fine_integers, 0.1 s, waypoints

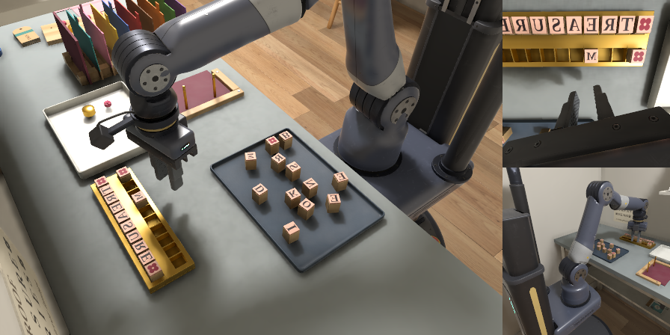R 547 -41 853, 0 0 -100, 28 -96 0, 26. Base. Camera 706 423 1390, -39 -55 -74, -82 58 0
54669,-4141,85279,-31066,-4405,-9,2609,0,0,0

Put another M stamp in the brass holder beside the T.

44825,-2676,85160,-29091,-11788,-35,2609,41,-8,-7
